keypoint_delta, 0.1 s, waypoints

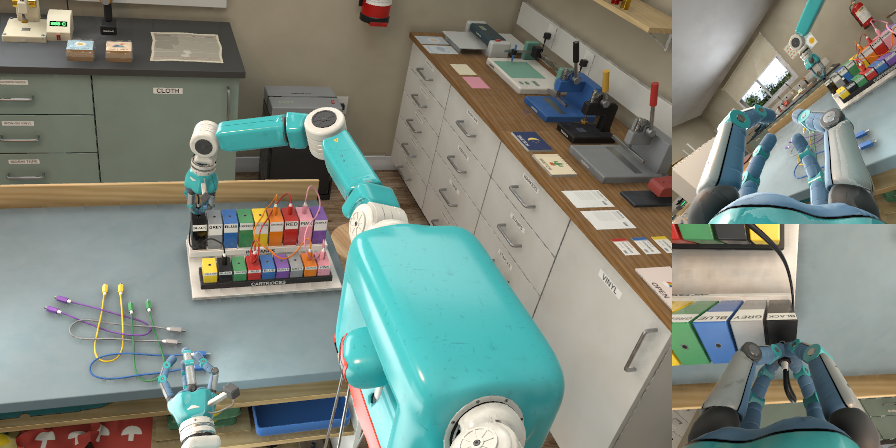R -232 981 1436, -8 99 7, -85 -11 51, 4, tips 0 -5 121, 5 0 122, 0 12 122, -12 0 122. L -164 940 880, -31 -25 92, 95 0 32, 29, tips 0 21 123, 22 0 123, 0 -22 123, -22 0 123. Base. Camera 1123, 7 56 82, 99 -12 0

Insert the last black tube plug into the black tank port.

R499516502502499501510501496t498527476i462503457m498457447r543502449 L499500501504501502495501499t500500500i500500500m500500500r499500500 B500500500
